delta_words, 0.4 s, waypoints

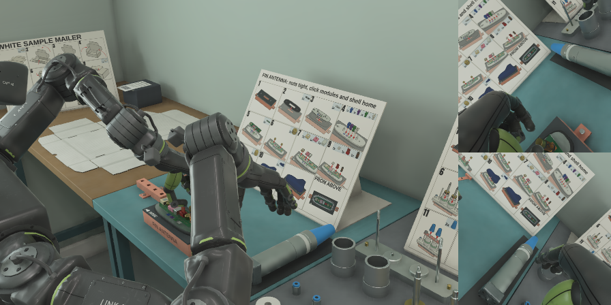R 16 489 824, 0 100 1, 69 -1 73, 96, tips 15 -12 123, 21 106 124, 4 106 125, -13 107 122, -28 104 102. L -112 549 1000, 3 100 1, -93 3 -37, 9, tips 18 -30 106, 18 -64 108, 7 -44 74, -10 -40 66, -22 -39 59. Base. Camera 641, -2 40 92, 100 6 0

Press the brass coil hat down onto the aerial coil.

R right 0t500500500 L left 3 near 1 tipnear 1 ccw 13 tipleft 1 close 9t500495500i501509500m500500499l500500499 B500500500
